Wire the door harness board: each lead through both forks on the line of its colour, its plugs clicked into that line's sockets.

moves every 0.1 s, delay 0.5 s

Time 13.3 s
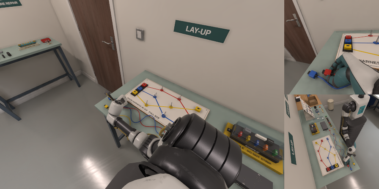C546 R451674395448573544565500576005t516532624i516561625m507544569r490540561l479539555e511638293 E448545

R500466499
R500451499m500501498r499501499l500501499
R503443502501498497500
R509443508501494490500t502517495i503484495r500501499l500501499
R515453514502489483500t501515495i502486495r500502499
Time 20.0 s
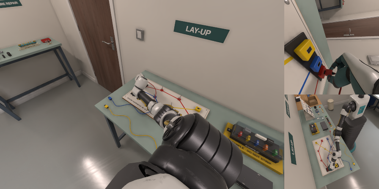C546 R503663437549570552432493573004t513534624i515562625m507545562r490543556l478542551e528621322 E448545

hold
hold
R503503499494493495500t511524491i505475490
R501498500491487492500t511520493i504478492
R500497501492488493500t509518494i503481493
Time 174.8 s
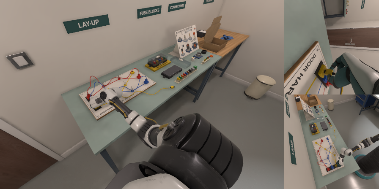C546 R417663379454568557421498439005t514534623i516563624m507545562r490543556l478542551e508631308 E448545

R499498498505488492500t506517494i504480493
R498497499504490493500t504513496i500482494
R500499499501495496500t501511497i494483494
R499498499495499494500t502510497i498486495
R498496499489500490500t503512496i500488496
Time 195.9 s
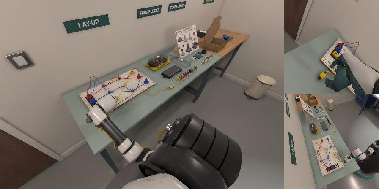C546 R440658351506599508423500564023t515520624i516573625m506544574r491540566l478539560e504640278 E448545

hold
hold
R499499499
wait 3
B504496507
B513488523
B524478540
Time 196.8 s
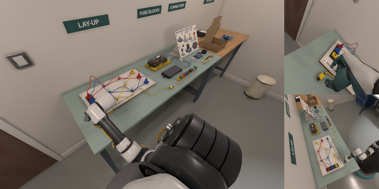C546 R440655351506600508423500564023t515520624i516574625m506543574r491540566l478539560e502640279 E448545

B531473550
B531473550
R499500502500500500500 B524478540
B513488522
hold
hold
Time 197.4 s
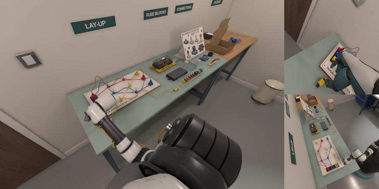C546 R439654353506599508423499564023t515520624i516574625m506543574r491540566l478539560e502640282 E448545

hold
hold
hold
R499501505
hold
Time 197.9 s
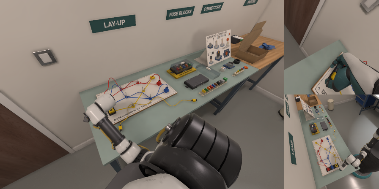C547 R440655348507600507423500564023t515520624i516574625m506543574r491540566l478539560e502640274 E448545

hold
hold
hold
R503499500497496499500
R507500502493491497500
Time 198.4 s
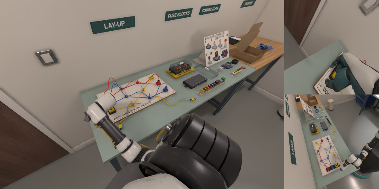C546 R440655351506599508423500564023t515520624i516574625m506543574r491540566l478539560e503640279 E448545

R510500503489485496500
R513501503486480495500
R515501503483478495500
R516501503482478496500
R517501503481479498500
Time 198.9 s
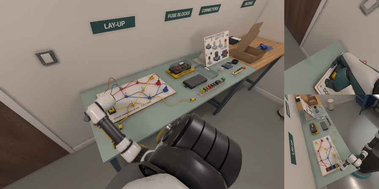C546 R440655351507600507422501563023t515520624i516574625m506543574r491540566l478539560e503640280 E448545

R518502503481479500500
R518502503480480502500
R519502503479481505500
R519502503479483508500
R520503504480484510500
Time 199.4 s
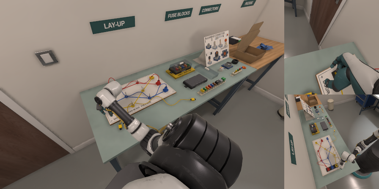C546 R446657352516598486407519532023t515520624i516574625m506543574r491540566l478539560e513635300 E448545

R519507503482486513500
R516514502484489513500
R510518501490494508500
R504518499
R500510498
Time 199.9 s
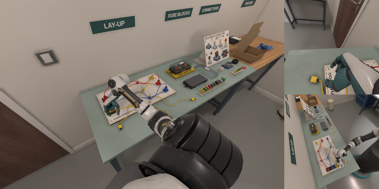C546 R456658353521590460402519492023t515520624i516574625m506543574r491540566l478539560e522625318 E448545

hold
R500499498
hold
hold
R501500494t500502500i500499500
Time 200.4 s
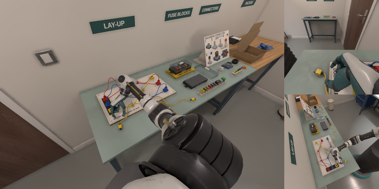C546 R462665354515582444403500474023t515520624i516574625m506543574r491540566l478539560e521620323 E448545

R502502487t500507499i500493499m500500498r499500499l501500499
R504505478t500502500i500498500m500500499r499500500l501500500
R505507474t500507499i500493499m500500498r500500499l500500499
R505510477t500501500i500499500m500500501r500500501l500500501
R503512483500501501500t501507499i501493499m500500499r500501499l500500499
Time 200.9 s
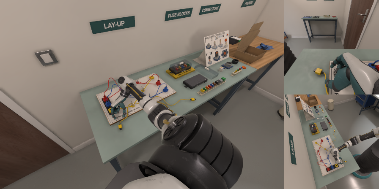C546 R462666354515582444403500475023t515520624i516574625m506543574r491540566l478539560e521621323 E448545

R502511490t500500501i500499500m500500501r500500501l501500500
R501508495500500500500t500496501i499503501m500500501r500500501
R500503498l500500501
hold
Rt499498500
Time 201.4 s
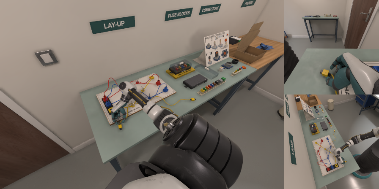C546 R464670345515582445403501475014t515527623i516567625m506543573r490540565l479539559e528625318 E448545

hold
Ri500501500
Rt500504500i500495500
hold
Ri500495500
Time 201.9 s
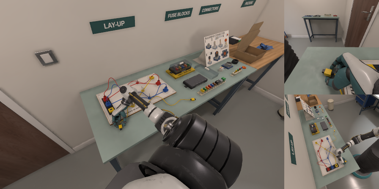C546 R464674342514582445403500475017t516524624i515569625m506543574r490540566l478539560e529627316 E448545

Rt499504500i500495500
Ri500495500
Rt499503500i500494500
Rt500499500i500498499
Rt501511497i502488496m500500499r500500499l500500499
Rt502523492i504478491m500500497r500500497l501500497
Rt502524492
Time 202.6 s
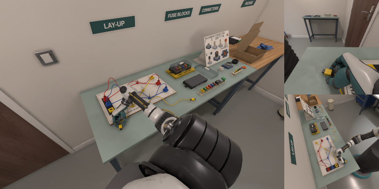C546 R464674342514582444403500475010t516528624i515564626m506543574r490540566l478539560e529627316 E448545

Rt501514496i502488496m500500497r500500497l501501497
Rt500513496m500500497r500500497
Rm500500497r500500497l500500498
Rm500500497r500500497l500500498
R500499499
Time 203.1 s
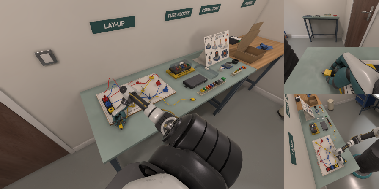C546 R464674342515582445403500475006t516530624i516560625m506543573r490540565l479539559e529627316 E448545

Rm500500497r500501497l500501498
hold
Rm500500497l500501498
Rr500501499l500501498
Rm500501498
Rr499501499
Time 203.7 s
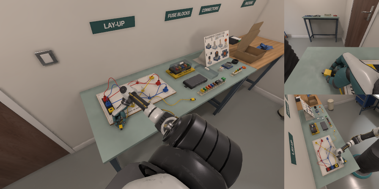C546 R464674342515582445403500475006t516530624i516560625m507544567r490540559l479540553e529627316 E448545

hold
hold
Rt500507498i501494498
Rt500499500i500499500r501500500
Rt500498500i500502500
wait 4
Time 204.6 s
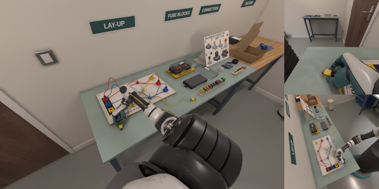C546 R464674342515582445403500475007t516530624i516561625m507545563r490542556l478542551e529627316 E448545

hold
Rt499504500i500496500m499499511r499498510l501497509
hold
Rt499501500i499499500
Rt500511497i501489496m500500501r500501500l500500501
Rt502522492i504478490m500500497r500500497l500500497
Rt502526490i504476489l501500497
Rt501518494i502484494m500500497r500500497l501501497
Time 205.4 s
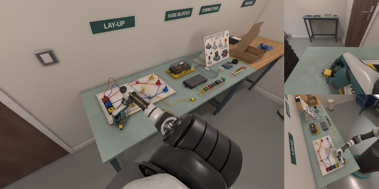C546 R464674342514582445403500475008t516529624i516562626m506543569r490540562l479539556e529627316 E448545

Rt501512497i498489496m500500497r500500497l501501497
Rt502515495i497485494m500500497
Rt503518494i502482493m500500497r500500497l500500498
Rt502512497i502488496m500500497l500500498
R500497499m500500497r500501497l500500498
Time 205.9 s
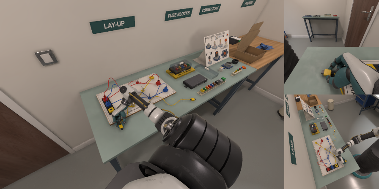C546 R464674342515582445403500475005t516531624i522559625m506544571r490540563l479539557e529627316 E448545

R500487498m500500497l500501498
R500474498i501488496m500501498r500501498
R500457499
R499446499501500501500
R498442502505499503500t502514495i502487495m500501499r500502499l500501499
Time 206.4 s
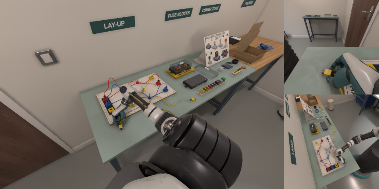C546 R464674342515582445403500475006t516531624i516560625m506544566r490540559l479540553e529627316 E448545

R495447505510498505500t502518494i503484494
R492461509517497509500t502520493i503481493
R490477511523496512500t502523492i503478491
R490488513525495512500t503526490i504476489
R489489514526495513500t502519494i503483493
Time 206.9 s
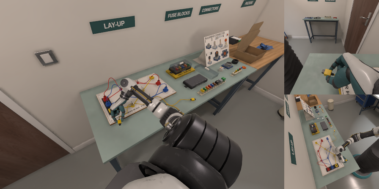C546 R464656342514583446403500475007t516530624i516560625m506545563r490541557l478541551e535623319 E448545

R489490514526495513500t501512496i502489496r499501499
R490490514526496513500t501514496i502487496
R490491514526496513500t501512496i502488496
R490491514526495513500
R490491513526495513500
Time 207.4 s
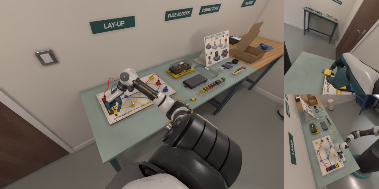C546 R459643349501597478406493467006t516531624i516560625m506545562r490543556l478542551e542617324 E448545

R490492513527495513500
R491492512526496513500
R491493511526496513500t501516495i502485494
R491493510526495513500t501512496i502488496
R490497509526495512500
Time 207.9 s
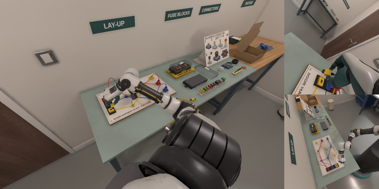C546 R454638359479595521411490456007t516531624i516560625m506545562r490543555l478542550e549615323 E448545

R491510507522496510500
R493526505517497508500
R496539502510499505500
R498544501
R499538499
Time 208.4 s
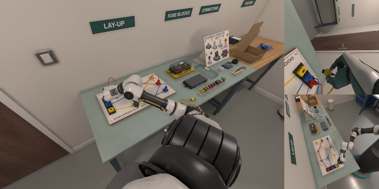C546 R448634366456570556417493445007t516530624i516560625m506545562r490543555l478542550e556616318 E448545

R499527499
R500514499
hold
hold
hold
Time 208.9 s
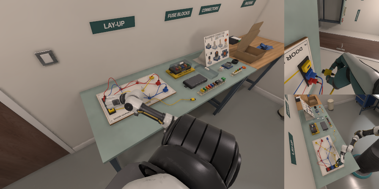C546 R446649369448553568419497441007t516530624i516560625m506545562r490543555l478542550e553627305 E448545

R497505499497501496500
R496512500494503492500
R496513500495503493500
R498510499
R500508499499500500500
